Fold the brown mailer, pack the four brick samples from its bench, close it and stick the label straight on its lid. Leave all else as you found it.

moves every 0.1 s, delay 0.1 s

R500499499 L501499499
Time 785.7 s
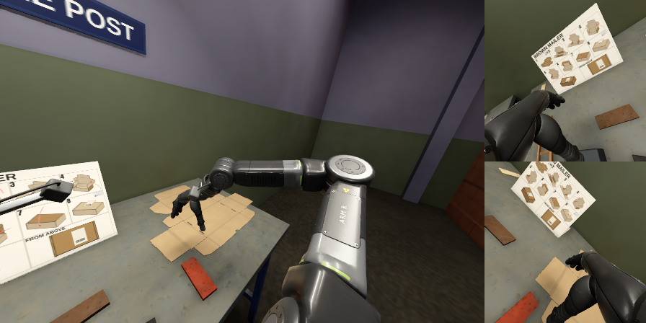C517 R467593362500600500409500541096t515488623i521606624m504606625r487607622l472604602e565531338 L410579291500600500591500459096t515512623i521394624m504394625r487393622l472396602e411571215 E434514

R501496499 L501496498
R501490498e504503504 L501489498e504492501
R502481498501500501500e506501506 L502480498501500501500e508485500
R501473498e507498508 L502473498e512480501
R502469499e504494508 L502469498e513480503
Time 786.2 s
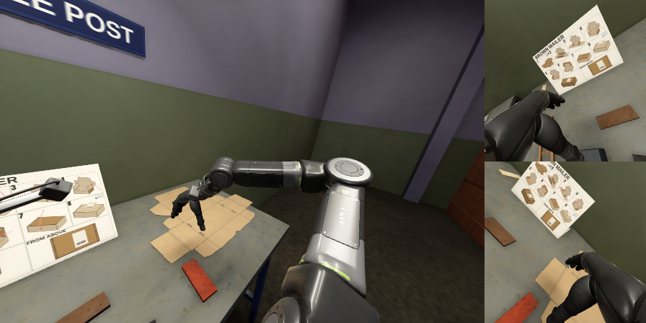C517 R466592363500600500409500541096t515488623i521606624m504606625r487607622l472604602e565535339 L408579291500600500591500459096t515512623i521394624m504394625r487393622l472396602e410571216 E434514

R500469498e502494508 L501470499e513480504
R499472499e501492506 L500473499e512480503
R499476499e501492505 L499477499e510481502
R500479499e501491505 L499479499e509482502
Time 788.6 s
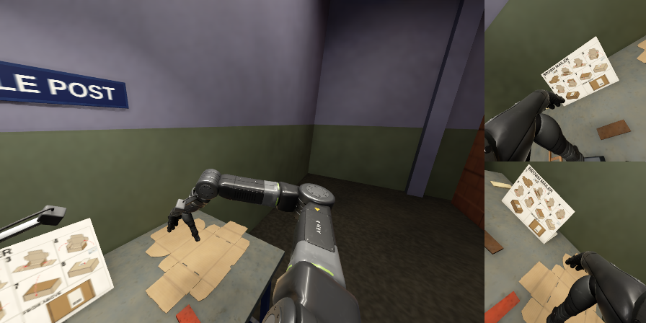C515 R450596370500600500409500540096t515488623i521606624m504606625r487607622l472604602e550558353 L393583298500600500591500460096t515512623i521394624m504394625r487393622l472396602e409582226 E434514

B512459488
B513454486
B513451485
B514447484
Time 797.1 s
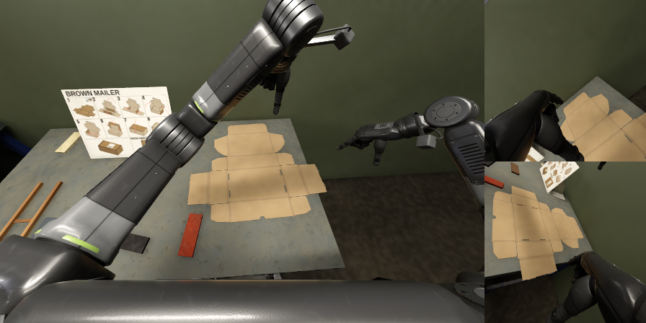C554 R595613336503600494417506556072t515488623i515606624m506543574r490540566l478539560e624586256 L521567356500600500500500400072t515512623i515395624m506456575r490460566l479461559e461567312 E500552

R470526500505471508500e474534517
R473522499505476507500e477528513
R477517499505481507500e480522510
R482511499504486506500e485515507
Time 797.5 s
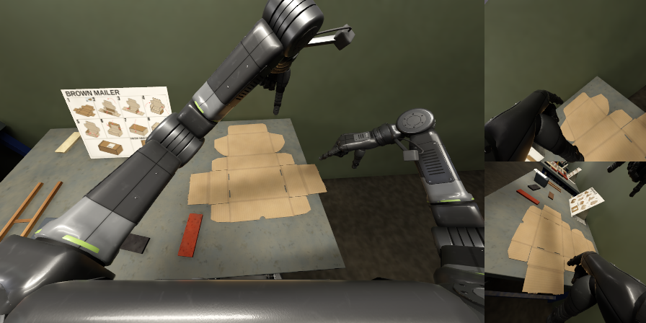C554 R584622337493600500403493524072t515488623i515606624m506543574r490540566l478539560e615598261 L521567356500600500500500400072t515512623i515395624m506456575r490460566l479461559e461567312 E500552

R488506499503491504500e490509505
hold
hold
R499499499
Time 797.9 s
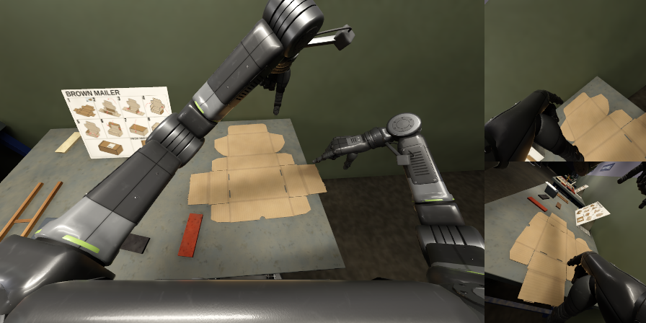C554 R581625337489599502402489517072t515488623i515606624m506543574r490540566l478539560e612600263 L522568356500600500500500400072t515512623i515395624m506456575r490460566l479461559e461567312 E500552

hold
hold
hold
hold
R498497498
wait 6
R499503500t500503501i500497501 L484514494501507500500t500497501i500509502e473510503
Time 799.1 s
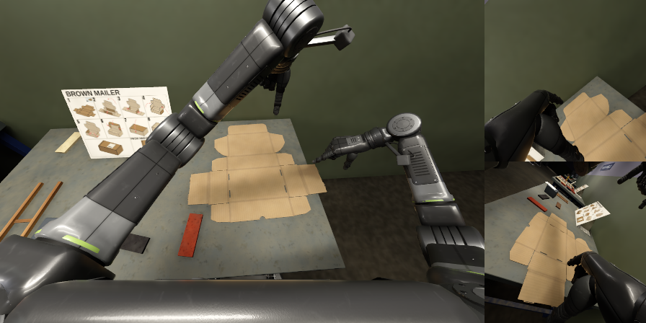C554 R581624337489599502402489517072t515488623i515606624m506543574r490540566l478539560e612600262 L522568356500600500500500400072t515512623i515395624m506456575r490460566l479461559e461567312 E500552

R499508501t500509502i500492502 L470529489501513499500t500491502i500514502e445518504
R498512502t500511501i500489501 L458540486501517499500t500489501i500516497e425521502
R498512502t500512500i500487499 L457541484501518499500t500488500i500512492e426521495
R499512502t500509497i500489493 L458542484501519499500t500491497i500511485e432526487
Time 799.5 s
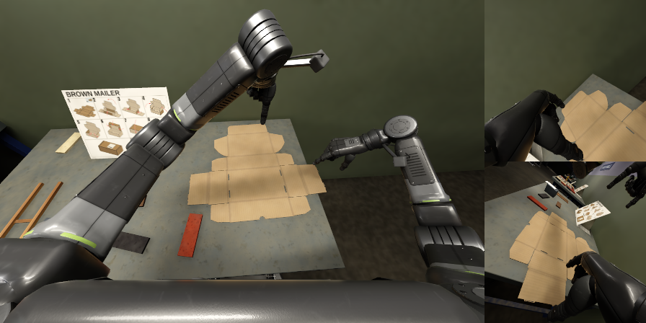C554 R581628338489599502402489517056t515498625i515595626m506543574r490540566l478539560e611602263 L511578352501600502483502401053t515502625i515412623m506456574r490460566l479461559e437574312 E500552

R500511501t500509492i500488486 L460541483500519499500t500491492i501510486
R500512501t500512484i500489484 L461540484500518499500t500488484i500503492
R499512502t501510485i501491489 L460540485501518499500t501490485i501503496
R498511502t500504492i501497496 L459540486501518499500t500493493i500500499
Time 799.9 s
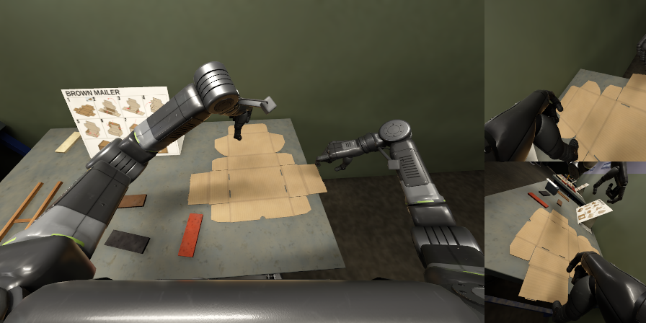C554 R581633338489599502402489517033t516513613i516578610m506543574r490540566l478539560e610603263 L496594346502600503460504409033t516487613i516422609m506456574r490460566l479461559e414586303 E500552

R499511502t500504496i500498499 L459541485501518499500t499495502i501508497m500500498r500500499l500500499
R499511502t499503500i500496499l501500499 L460540485501518499500t500499498i500502500m500500499r500499500l500500501
R499512502t500501499i500499500l501500500 L461540485501518498500t500498498i500503500r500500499l500501500
R499512502t500501499 L460540485501518498500t501490495i501508498m500500498r500500498l500500498
